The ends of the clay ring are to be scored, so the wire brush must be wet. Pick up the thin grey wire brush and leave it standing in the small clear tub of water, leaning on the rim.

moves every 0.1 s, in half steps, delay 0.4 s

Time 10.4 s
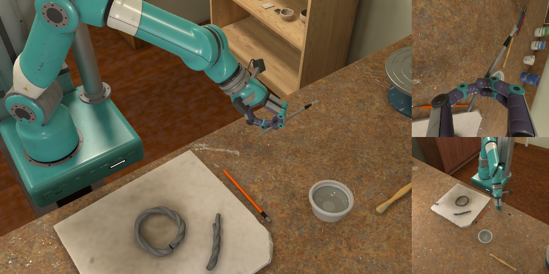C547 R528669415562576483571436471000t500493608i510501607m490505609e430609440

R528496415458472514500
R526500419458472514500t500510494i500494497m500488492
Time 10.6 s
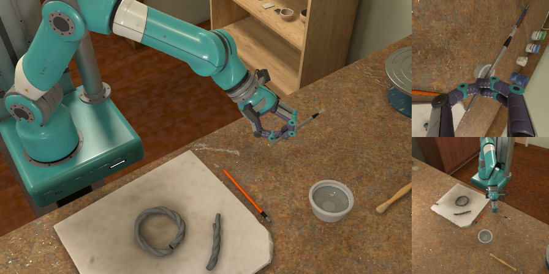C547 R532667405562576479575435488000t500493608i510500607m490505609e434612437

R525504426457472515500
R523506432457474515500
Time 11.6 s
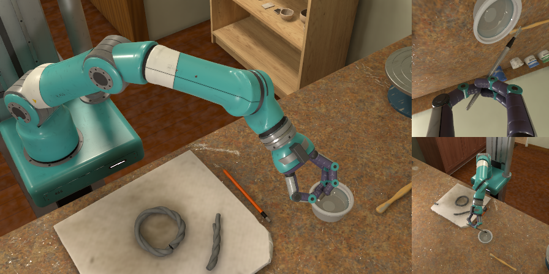C547 R543667371558568455577472558000t500494608i510499607m490505609e450632423

R500498500500500500500
R500500500
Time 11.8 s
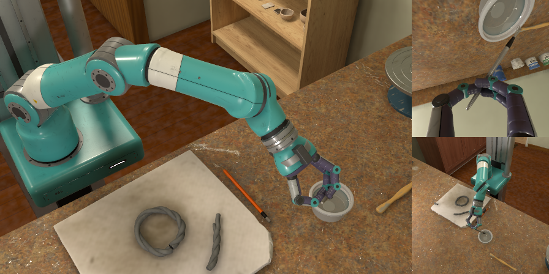C547 R544668370558566452576478561000t500493608i510500607m490505609e451634423

hold
hold
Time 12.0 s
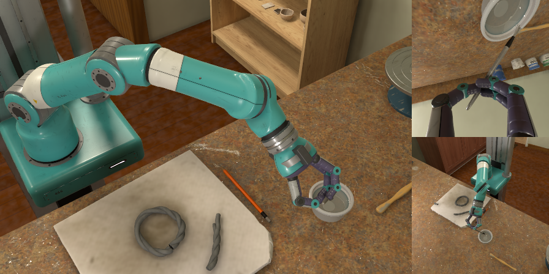C547 R544668370558565451576479562000t500493608i510500607m490505609e451633424

hold
R499508501503500500500
R499518504504500498500
R499526504504500498500
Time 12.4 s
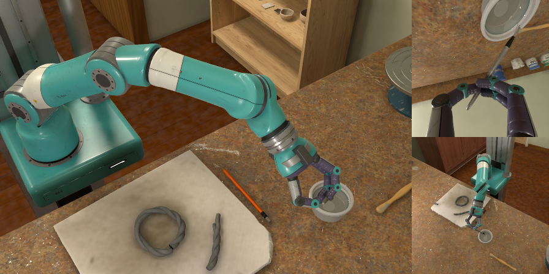C547 R544668369558565451576479562000t500493608i510500607m490505609e451634424

R500532503
R500534503503500500500
R502534504
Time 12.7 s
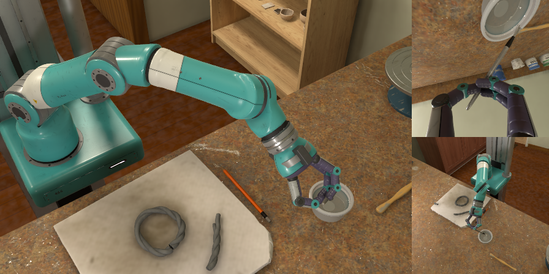C547 R544669370558566452576479562000t500493608i510500607m490505609e451634424

R502530507503500500500
R503528508
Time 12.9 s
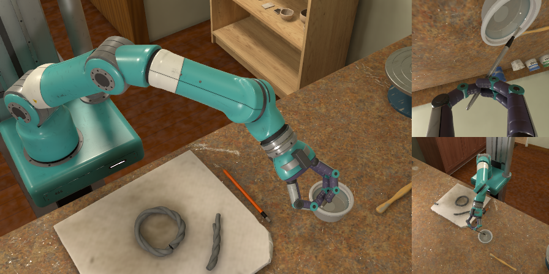C547 R544671370558566453576477561000t500493608i510500607m490505609e451633424

R503522505504500498500
R502518504505500497500
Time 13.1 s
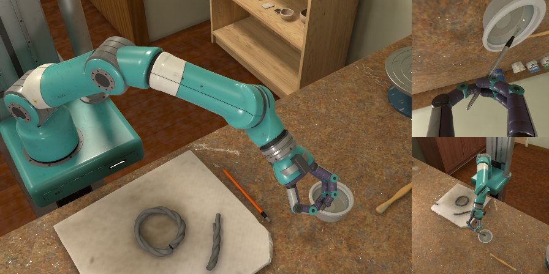C547 R544675370558566453576477561000t500493608i510500607m490505609e451633424

R502514504507500495500
R502510504505500497500
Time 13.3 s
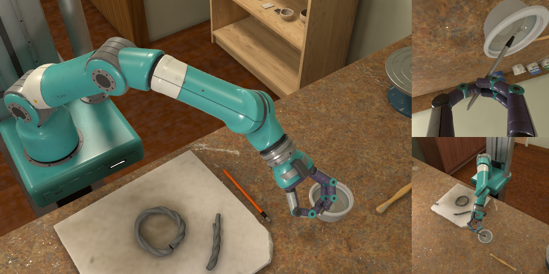C547 R544678371558567454576476561000t500493608i510500607m490505609e451634424

hold
hold
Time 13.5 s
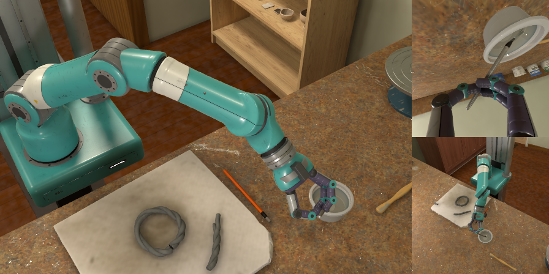C547 R545681372558567454576475560000t500493608i510500607m490505609e452634424

hold
Rt500502500i500499500m500496498
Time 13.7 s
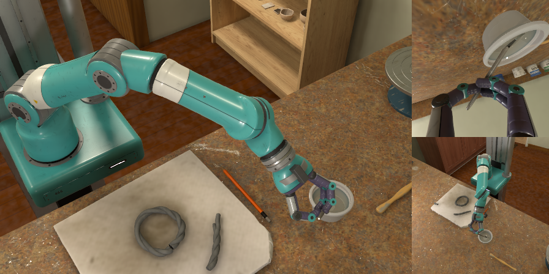C547 R545682372560567456575473560000t500493608i510500607m490505609e452634423

Rt500499500i500499500m500499500
Rt500498500i500502500m500501500
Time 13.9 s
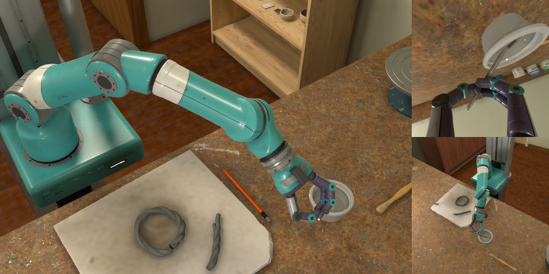C547 R545683372560567457575471559000t500493608i510500607m490505609e452634423

Rt500497500i500503500m500503500
Rt500496499i500505500m500504499
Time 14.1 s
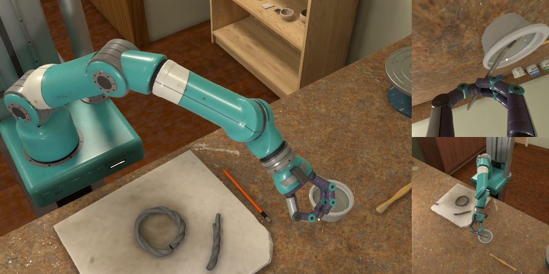C547 R545683372560567457575471559000t500493608i510500607m490505609e452634423

Rt500492500i500511501m500509499
Rt500485500i500519501m500516499
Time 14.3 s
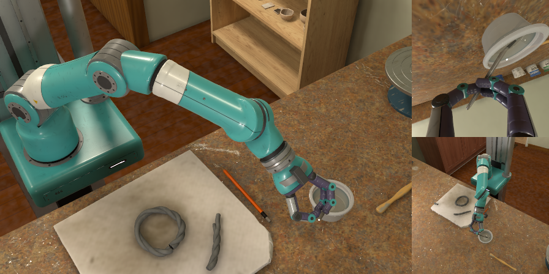C547 R545683372560567457575471559000t500493608i510500607m490506610e452634423

Rt500479502i500522502m500521501
Rt500480507i500529512m500526511
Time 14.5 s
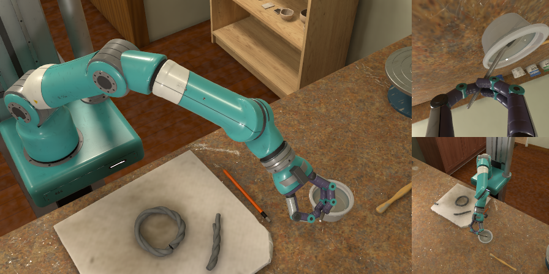C547 R545683373560567457575471559000t500491608i510501607m490507610e452634423

Rt500481511i500520511m500518510
Rt500488509i500513508
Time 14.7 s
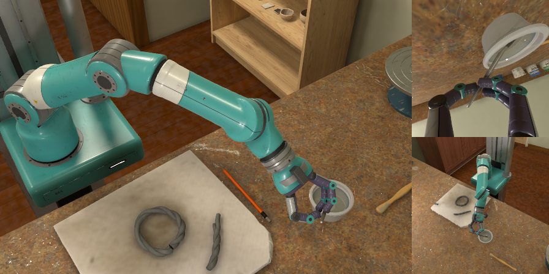C547 R545683373560567457575471559005t500488608i510505607m490510609e452634423

Ri500507503m500505503
hold
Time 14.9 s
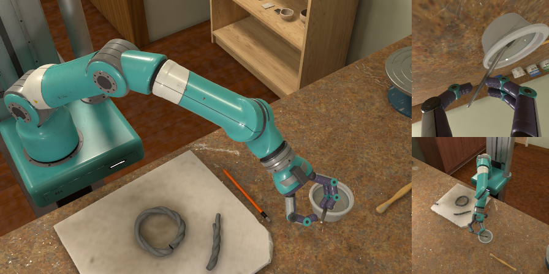C547 R545683373560567457575471559026t500478609i510517608m490520609e452634423

hold
hold
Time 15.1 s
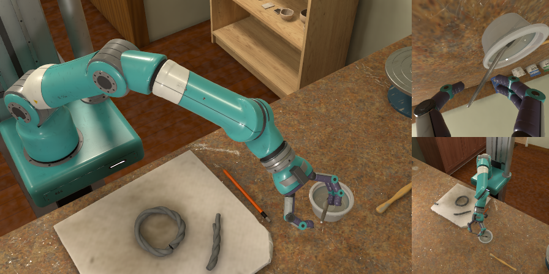C547 R545683373560567457575471559054t500466615i510533617m490535617e452634423

hold
hold
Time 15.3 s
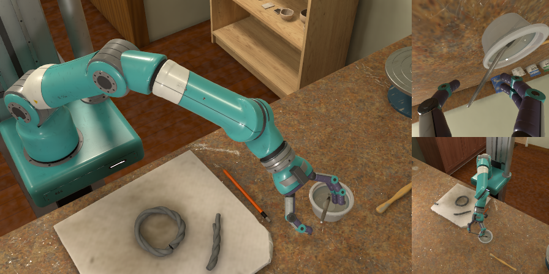C547 R545683373560567457575471559065t500459619i510538620m490539620e452634423

hold
hold
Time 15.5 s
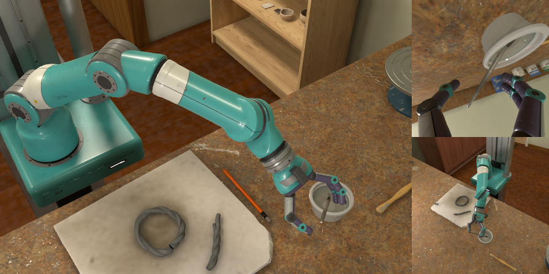C547 R545683373560567457575471559067t500459620i510540620m490540620e452634423

hold
hold
R496496502
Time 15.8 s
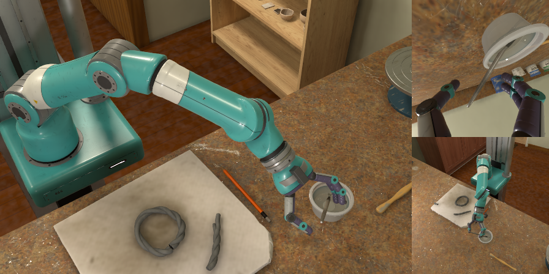C547 R545683373560567457575471559067t500459620i510540620m490540620e452634423

R493490505
R491484508
R486476509
R484466512
R480454514
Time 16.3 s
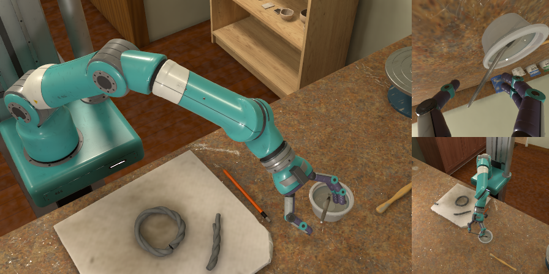C547 R545683373560567457575471559067t500459620i510540620m490540620e451634423

R478442515
R481430515
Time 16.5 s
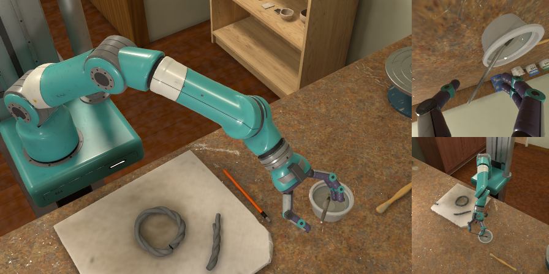C547 R544681373560567457575471560067t500459620i510540620m490540620e450632424

R484424512
R486424509
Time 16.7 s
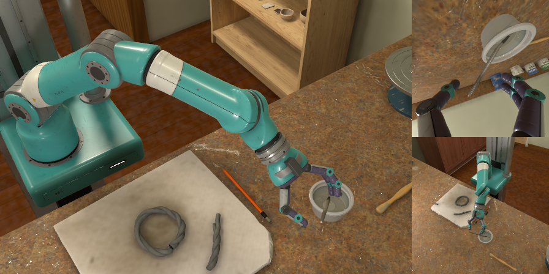C547 R542678374560567457575471560067t500459620i510540620m490540620e449629425

R491430508
R493440505
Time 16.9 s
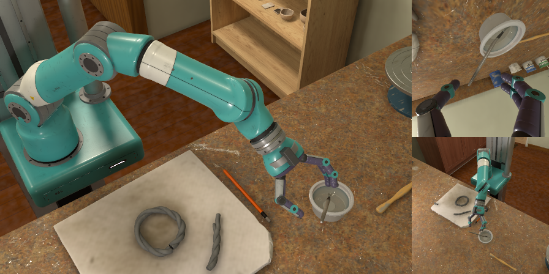C547 R540672376560567457575471560067t500459620i510540620m490540620e446626426

R496456502
R497474500
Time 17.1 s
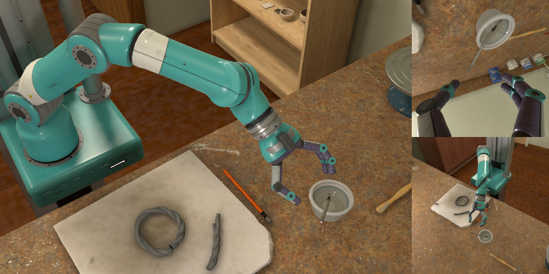C547 R538664377560567457575471560067t500459620i510540620m490540620e444623428

R500490500
hold
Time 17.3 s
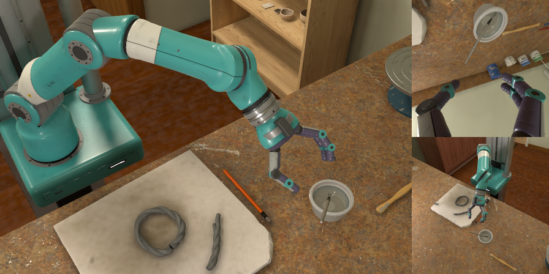C547 R537656378560567457575471560067t500459620i510540620m490540620e442621428

hold
hold
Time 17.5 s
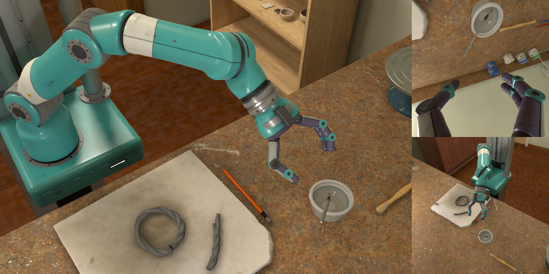C547 R537651379560567457575471560067t500459620i510540620m490540620e442621428

hold
hold
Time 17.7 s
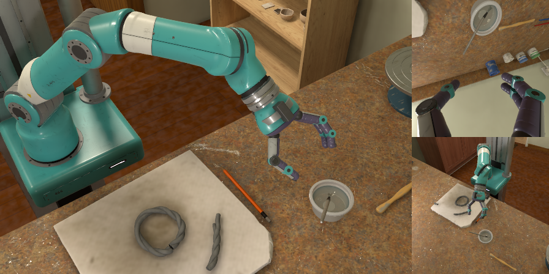C547 R536650379560567457575471560067t500459620i510540620m490540620e442621428

hold
hold
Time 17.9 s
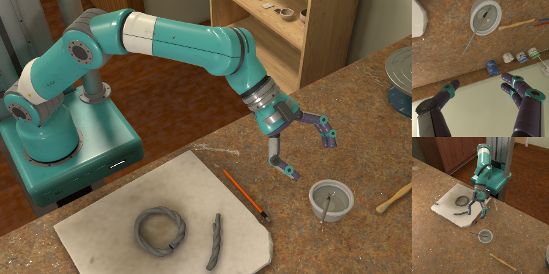C547 R537650379560567457575471560067t500459620i510540620m490540620e442621428

hold
hold
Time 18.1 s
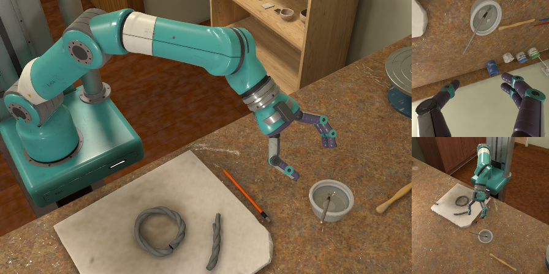C547 R537650379560567457575471560067t500459620i510540620m490540620e442621428

hold
hold
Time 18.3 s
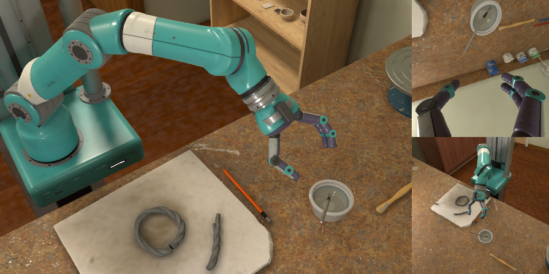C547 R537650379560567457575471560067t500459620i510540620m490540620e442621428

hold
hold
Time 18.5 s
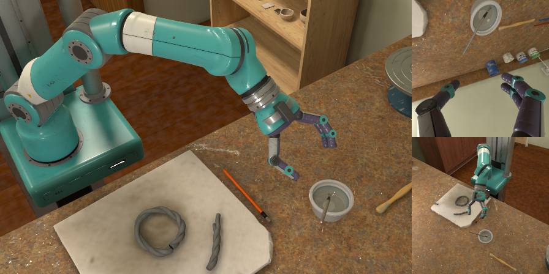C547 R537650379560567457575471560067t500459620i510540620m490540620e442621428

done
